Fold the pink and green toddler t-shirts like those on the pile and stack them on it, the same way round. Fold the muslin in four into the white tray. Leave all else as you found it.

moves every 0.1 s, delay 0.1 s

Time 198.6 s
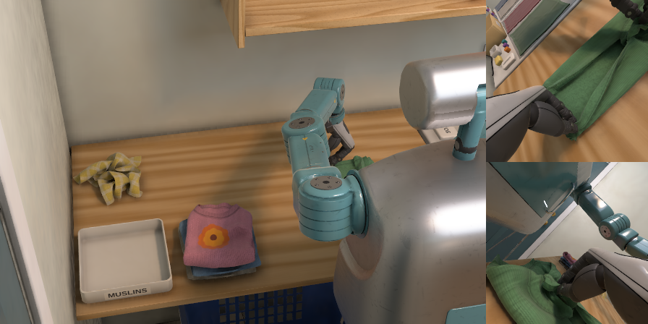C540 R584800554451583475425445464000t515540624i521550626m506550625e670719573 L558804610457590491412456481000t516461626i522449626m504453624e536736547

R502501500506502489500t501509495i499501499m499505499e505490499 L505500501502500489500t501488494i499501498m501492500
R502500500505502489500t500491500i500513500m499515501 L505499501502500489500t500509498i500486500m500485501
R504500501504502489500t501485501i500517501m499516501 L506501501502500489500t500514499i501486500m500481502
R504500501504502489500t501483501i500516499m499514500 L506501501502501489500t500517500i500485499m500484501
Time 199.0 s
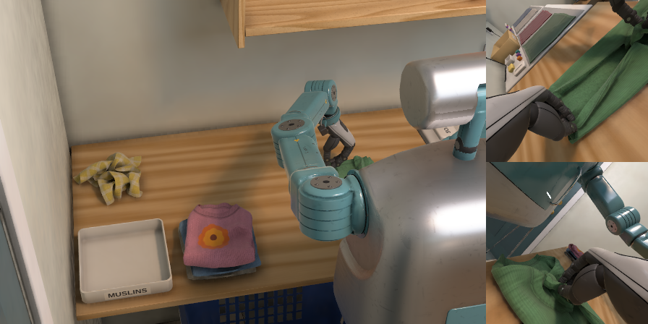C540 R586801554464592484416460463007t515537624i521558626m504560625e671715573 L561804610472596494407471480006t516463624i521441626m504443624e530737546

R504501501505503488500t500491500i500507499m500506500 L505501501502500489500t500509500i500493499m500492500
R505501501505503488500t500498500m500501500 L506501500503500489500t500502500i500498500m500498500
R507500502505502489500i500499500 L505501500503500490500
R507500502504502489500 L506501500502500490500
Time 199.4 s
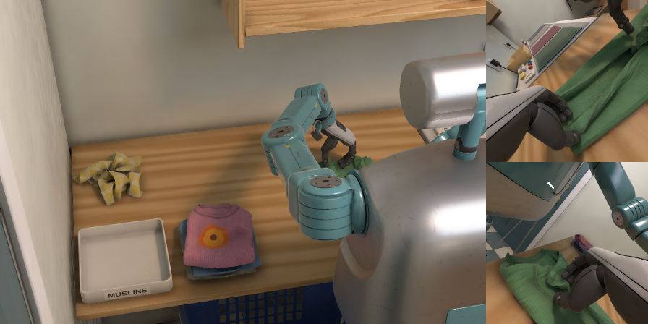C540 R589801555480598491409478464029t515525624i521569625m504569625e667707573 L564804611487599498403487479028t515475624i521431625m504432625e525740544

R507500502503502492500 L508500501501499492500i500501500
R508500502502502495500 L509500501501499494500
R511500502501503496500 L511498501502498493500
R513500503501503494500e506494498 L510496500502498492500e494504497
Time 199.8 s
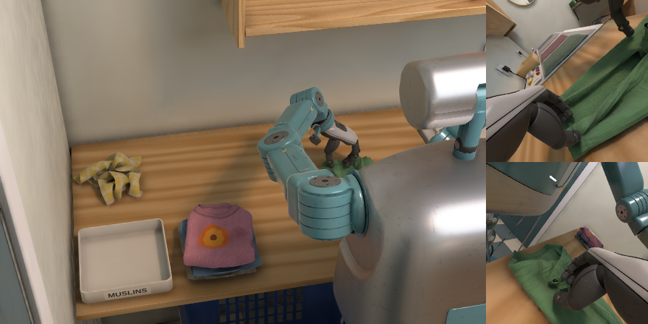C540 R592801556490599496406489467028t515526625i521568625m504568625e663701573 L568804611498600500403498478027t515474624i521432625m504432625e524743543

R514498504502504495500e510494497 L506492497502497493500e485507494
R514494506501505497500e514492497 L500484490501496496500
R515489507500505499500e520492495 L493476483500495498500
R514480509500505501500e528491492 L487471478500496498500
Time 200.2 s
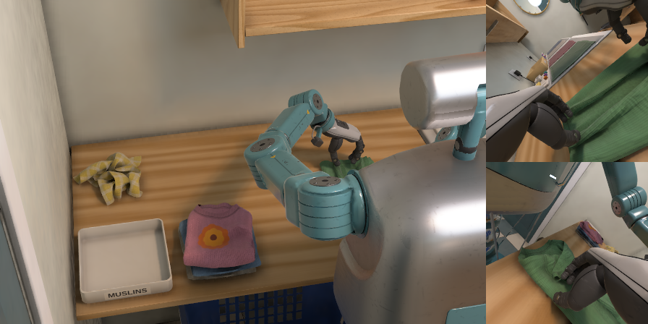C540 R598800558495600498404495472028t515526625i521568625m504568625e667698572 L570799609506600502404507473027t515474624i521432625m504432625e517745540

R513475510499505503500 L485471476501496497500
R513475511499505504500 L484475475501497496500
R514478512499505506500 L482480475501498495500
R513480515498504507500 L480481477501498495500
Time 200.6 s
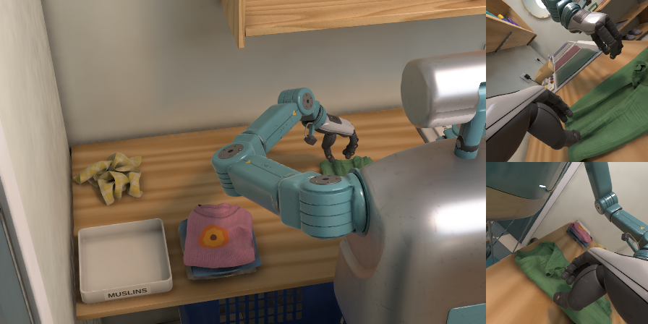C540 R604790562490599498403490479028t515526625i521568625m504568625e681694567 L563788598511599505406512468027t515474624i521432625m504432625e500743532

R513482517498503508500 L478482476501498495500
R513483519499503509500 L476484475501499495500
R513484520499503509500 L474486475501499495500
R512485521498503509500e528521485 L472488475501498495500
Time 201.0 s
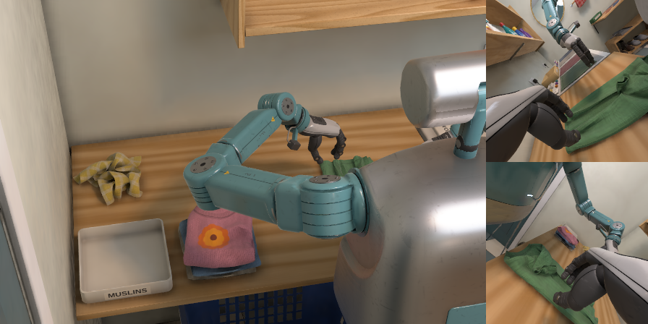C540 R609782570477597497404477485028t515526625i521568625m504568625e696698561 L554780588518598508408519465027t515474624i521432625m504432625e486742520

R511487520499503508500e522521486 L474491477501498495500
R509492516499502506500 L480495483501499497500
R505494511500501504500 L487496490501500498500
R502498504 L494499495
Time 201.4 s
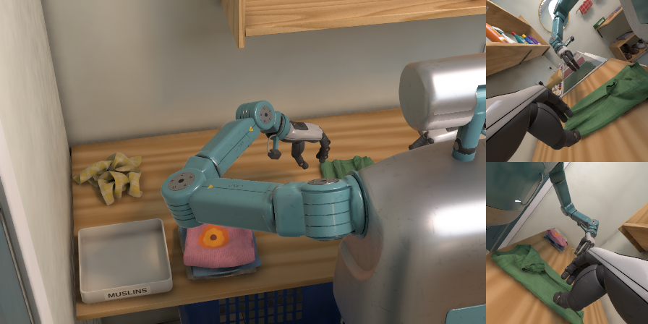C540 R613777577467594496406467489028t515526625i521568625m504568625e706706555 L544777579523597510410525464027t515474624i521432625m504432625e476742508

R501500501
hold
hold
B497500500
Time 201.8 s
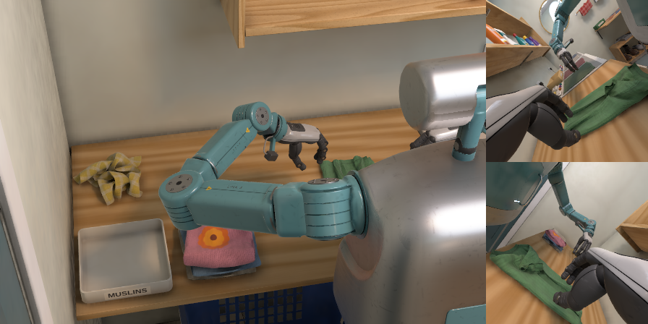C540 R613776578466594496407466489028t515526625i521568625m504568625e707707555 L544777579524597510410526464027t515474624i521432625m504432625e475742506

B487500500
B474499500
L501498497 B467498500
B470499500
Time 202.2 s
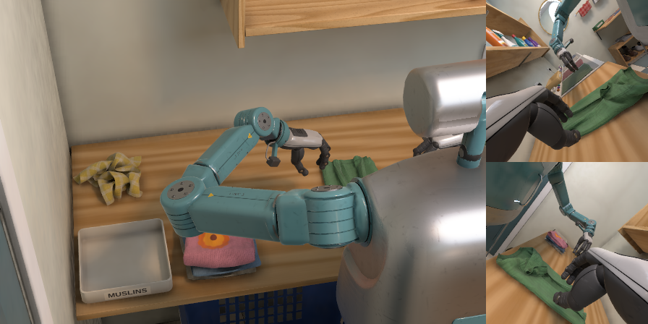C540 R615777571466594496407466489028t515526625i521568625m504568625e708707549 L545777572524597510410526464027t515474624i521432625m504432625e476742501

B483500500
hold
R499501504499500500500
hold
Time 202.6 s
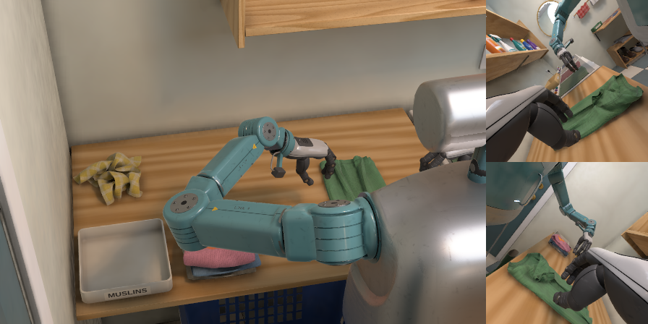C540 R616776564466594496407466489028t515526625i521568625m504568625e710707541 L547777565524597510410526464027t515474624i521432625m504432625e478742492

hold
hold
R499501500
hold
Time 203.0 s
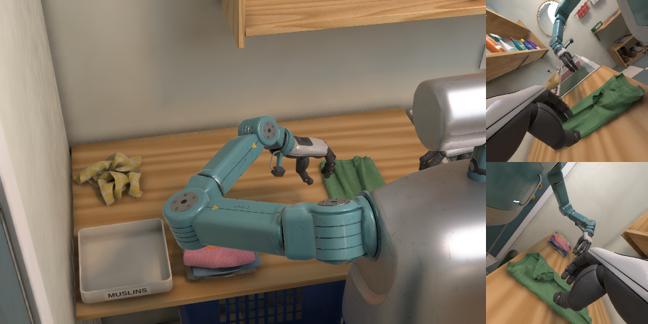C540 R616776565466594496407466489028t515526625i521568625m504568625e710707541 L547777565524597510410526464027t515474624i521432625m504432625e478742493

hold
hold
R498499502
R493497507503502502500
